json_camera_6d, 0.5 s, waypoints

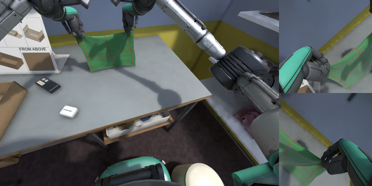R -56 -301 493, -16 40 90, -42 -85 31, 0, tips 15 45 122, 21 57 125, 4 55 125, -12 51 122, -28 53 109. L -257 -252 449, -8 38 92, 15 92 -37, 0, tips 16 -44 122, 22 -57 125, 4 -54 124, -13 -52 122, -27 -53 109. Base. Head -12 42. Camera 1219, 4 -59 -80
{"right": {"position": [-0.056, -0.301, 0.493], "rotation": [-0.893, 0.327, -0.309, -0.419, -0.855, 0.307], "gripper": 0.000, "thumb": [0.015, 0.045, 0.122], "index": [0.021, 0.057, 0.125], "middle": [0.004, 0.055, 0.125], "ring": [-0.012, 0.051, 0.122], "little": [-0.028, 0.053, 0.109]}, "left": {"position": [-0.257, -0.252, 0.449], "rotation": [0.986, -0.107, 0.130, 0.148, 0.918, -0.369], "gripper": 0.000, "thumb": [0.016, -0.044, 0.122], "index": [0.022, -0.057, 0.125], "middle": [0.004, -0.054, 0.124], "ring": [-0.013, -0.052, 0.122], "little": [-0.027, -0.053, 0.109]}, "base": [0.000, 0.000, 0.000], "head": [-0.209, 0.732]}

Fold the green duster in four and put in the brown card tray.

{"right": {"position": [-0.064, -0.303, 0.495], "rotation": [-0.893, 0.326, -0.311, -0.416, -0.860, 0.294], "gripper": 0.000, "thumb": [0.017, 0.058, 0.116], "index": [0.021, 0.046, 0.121], "middle": [0.005, 0.052, 0.123], "ring": [-0.012, 0.051, 0.122], "little": [-0.028, 0.054, 0.109]}, "left": {"position": [-0.265, -0.255, 0.451], "rotation": [0.986, -0.107, 0.130, 0.148, 0.918, -0.367], "gripper": 0.000, "thumb": [0.017, -0.056, 0.117], "index": [0.020, -0.046, 0.121], "middle": [0.005, -0.052, 0.123], "ring": [-0.013, -0.052, 0.122], "little": [-0.027, -0.053, 0.109]}, "base": [0.000, 0.000, 0.000], "head": [-0.208, 0.733]}
